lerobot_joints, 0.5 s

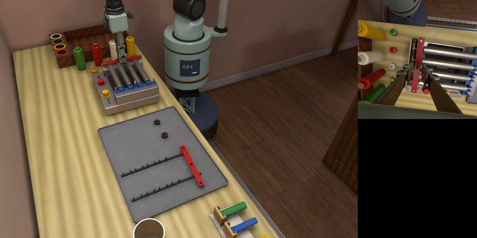R joints 54 17 138 0 25 -161, 307 -388 144, 0 0 -100, 96 29 0, 31. Torso joints 34. Base. Camera 1701 -249 980, -73 8 -68, 11 99 0
{"j1.pos": 54.5, "j2.pos": 17.3, "j3.pos": 137.5, "j4.pos": 0.1, "j5.pos": 25.1, "j6.pos": -161.5, "grip.pos": 17, "t1.pos": 33.9, "forward.pos": 0.0, "left.pos": 0.0, "turn_left.pos": 0.0}

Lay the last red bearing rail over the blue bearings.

{"j1.pos": 53.3, "j2.pos": 14.0, "j3.pos": 135.5, "j4.pos": 0.0, "j5.pos": 30.4, "j6.pos": -160.0, "grip.pos": 17, "t1.pos": 33.9, "forward.pos": 0.1, "left.pos": 0.1, "turn_left.pos": 0.0}
